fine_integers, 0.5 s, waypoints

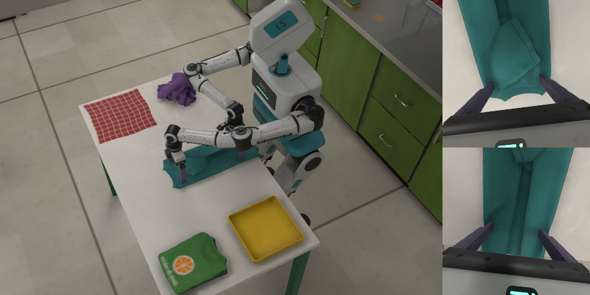R 282 -1 817, -1 0 -100, -1 -100 0, 126. L 583 -3 817, 0 0 -100, 1 100 0, 126. Base. Camera 987 1259 2557, -29 -57 -77, -89 46 -1
28197,-75,81677,31407,-147,-98,12615,58311,-268,81676,171,31390,17,12589,0,0,0

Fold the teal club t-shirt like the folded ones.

28137,-69,83674,31393,-99,-26,12618,58291,-322,83689,113,31394,-19,12592,-12,-1,3
